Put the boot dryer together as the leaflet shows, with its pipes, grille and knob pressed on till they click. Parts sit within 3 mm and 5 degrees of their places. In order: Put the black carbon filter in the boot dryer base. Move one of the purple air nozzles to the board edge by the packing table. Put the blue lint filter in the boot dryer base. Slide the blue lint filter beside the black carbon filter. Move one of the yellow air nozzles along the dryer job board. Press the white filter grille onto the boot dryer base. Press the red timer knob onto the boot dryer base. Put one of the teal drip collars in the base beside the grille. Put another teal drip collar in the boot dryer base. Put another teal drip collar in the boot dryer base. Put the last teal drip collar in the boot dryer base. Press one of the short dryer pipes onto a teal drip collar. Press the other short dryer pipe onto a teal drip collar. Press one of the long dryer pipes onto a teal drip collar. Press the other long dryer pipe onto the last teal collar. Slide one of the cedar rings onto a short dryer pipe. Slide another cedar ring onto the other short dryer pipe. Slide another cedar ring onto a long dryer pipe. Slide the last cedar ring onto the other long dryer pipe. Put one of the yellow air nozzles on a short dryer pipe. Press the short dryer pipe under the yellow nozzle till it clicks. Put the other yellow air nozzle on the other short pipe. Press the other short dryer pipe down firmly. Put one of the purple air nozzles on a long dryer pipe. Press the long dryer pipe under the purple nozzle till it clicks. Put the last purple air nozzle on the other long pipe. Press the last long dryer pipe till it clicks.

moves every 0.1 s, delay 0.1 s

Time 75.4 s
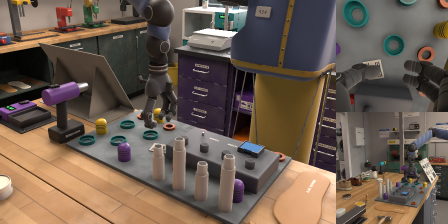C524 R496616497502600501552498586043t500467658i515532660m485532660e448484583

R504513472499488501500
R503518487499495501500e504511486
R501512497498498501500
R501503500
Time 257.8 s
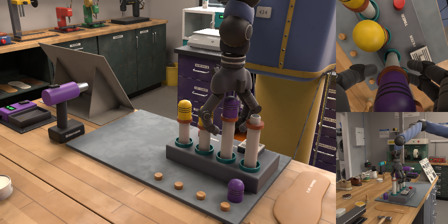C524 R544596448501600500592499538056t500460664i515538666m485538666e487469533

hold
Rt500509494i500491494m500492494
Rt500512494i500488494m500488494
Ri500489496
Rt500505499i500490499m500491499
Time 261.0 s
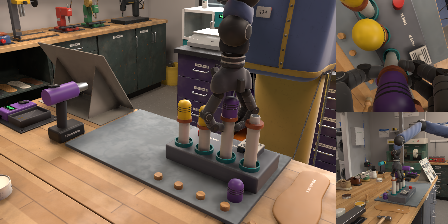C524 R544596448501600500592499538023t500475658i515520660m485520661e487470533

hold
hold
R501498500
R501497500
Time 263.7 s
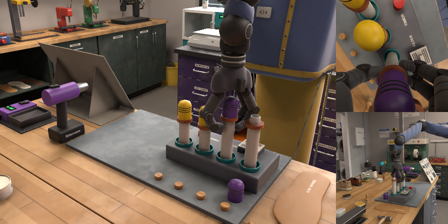C524 R544596448501600500592499538026t500474659i515522661m485522662e486470533

Rt500490501i500513499m500513499
Rt500489506i500515506m500515506
R501499501t500491506
hold
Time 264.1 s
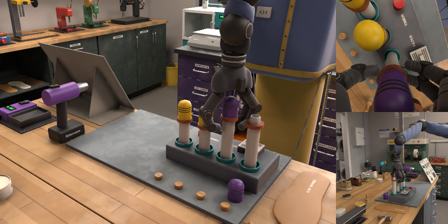C524 R544595448501600500592499538050t500463662i515535664m485536664e487470533

R502497500m500501501
R502487500e503492501
R501474500e503484505
R501459500e504477508
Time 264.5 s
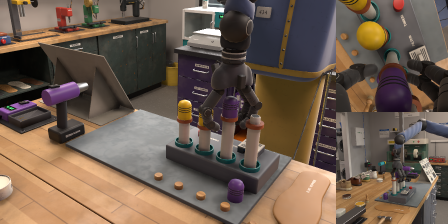C524 R544593448501600500592499538056t500460665i515539666m485539666e487468533

R502451500500498500500e506472510
R502447497500494500500
R502454494500489500500
R502469491501484501500
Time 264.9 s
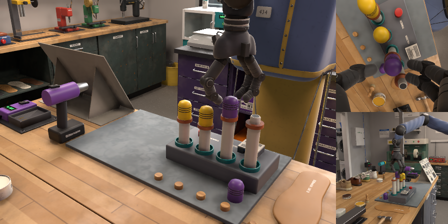C524 R544571447501600499590500544056t500460664i515539666m485539666e489456538

R502485491501482501500
R502494490500481500500
R502498491500481500500
R502499491500482500500
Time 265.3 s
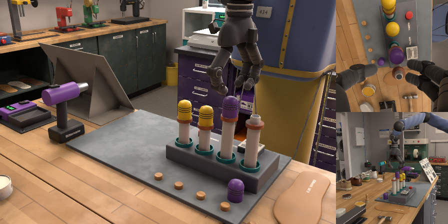C524 R544565443500600500574500567056t500460664i515539666m485539666e494449538

R503498491500482500500e512494494
R503498491499481500500
R503498491499481501500
R502499492500482501500
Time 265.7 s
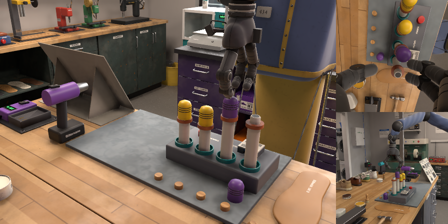C524 R544565439501600500553500585056t500460664i515539666m485539666e499446536

R502499491500481500500
R503498491499481500500
R502498492499482500500
R502498492499482500500
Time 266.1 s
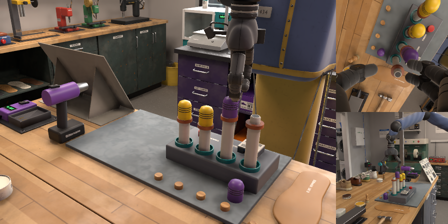C524 R545565435500600500526500596056t500460664i515539666m485539666e504444534

R503498491500481500500
R503499490500481500500
R503499491500482500500e513496494
R502498491499481500500
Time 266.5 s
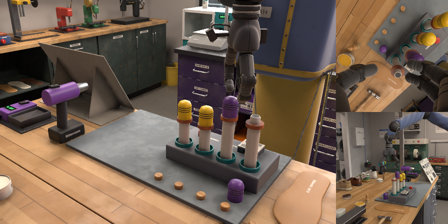C524 R545565431501600500498500600056t500460664i515539666m485539666e508443532

R502498491499481500500
R502498491499481500500
R502499491500482500500
R503498491500482500500
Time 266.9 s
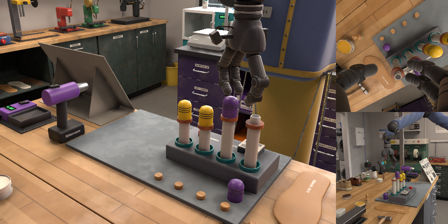C524 R545564427501600499470501595056t500460664i515539666m485539666e513440530

R503499492499482500500
R502500491499482500500
R502504491500481500500
R502516491500481500500
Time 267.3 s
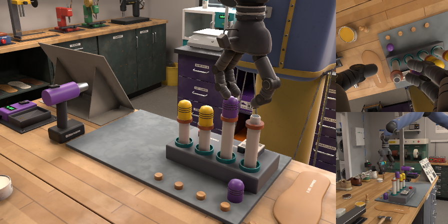C524 R546565423501600500445501583056t500460664i515539666m485539666e519439528

R503530492499483500500e501521485
R502543495499488500500e492534482
R501551498499494500500e490538482
R501554500e486543483
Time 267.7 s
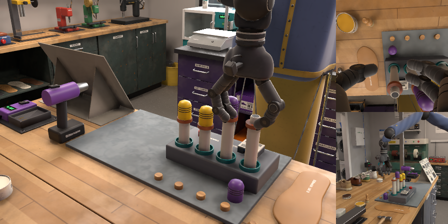C524 R546577420501600500428501570056t500460664i515539666m485539666e520446522

R502552501499499501500e483547484
R502552501
R502551501
R502541501e493537489
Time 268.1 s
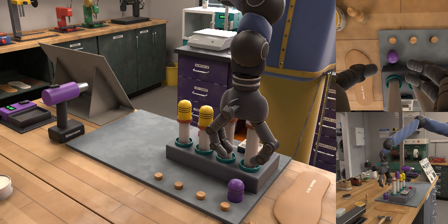C524 R546604420501600500427501568056t500460664i515539666m485539666e514464516

R501528501e490534493
R501514501e493522496
hold
R501498501
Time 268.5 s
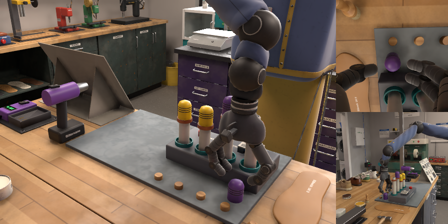C524 R546614420501600499427501568056t500460664i515539666m485539666e511476513

hold
hold
hold
R501508500t500505495i500495494m500495494
R501517500501500501500t500505495
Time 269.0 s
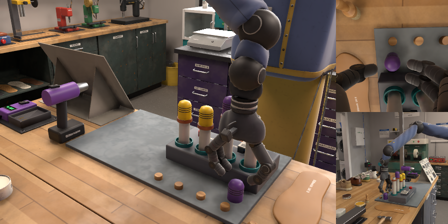C524 R546614420501600499427501568056t500460664i515539666m485539666e511476513

R502526500t500504495i500496495m500496495
R502529499t500501498i500498498m500498498e500530492
R501524500e496529495
R501515501t500501500e496522497
